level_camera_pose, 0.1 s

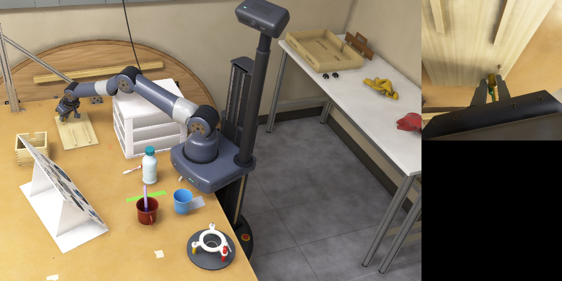R -616 1376 1794, -37 90 25, -56 0 -83, 23. Base. Camera 1407, 6 63 77, 100 -9 0
R346844699463590525444500417023 B500500500

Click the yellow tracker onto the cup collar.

R346844699463590524444499417000
